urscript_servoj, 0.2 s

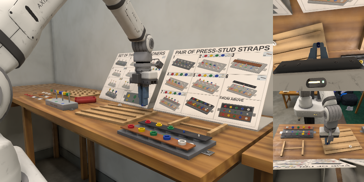R joints -21 38 88 0 54 18, 616 218 56, 0 0 -100, 6 -100 0, 10. Torso joints 400. Camera 65 -409 212, 63 77 -13, 77 -64 -2
servoj([-0.3735, 0.6554, 1.5374, -0.0012, 0.9483, 0.3183])
rq_move(233)
set_torso([0.400])

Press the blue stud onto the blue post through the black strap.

servoj([-0.3116, 0.5665, 1.6341, -0.0017, 0.9424, 0.2559])
rq_move(255)
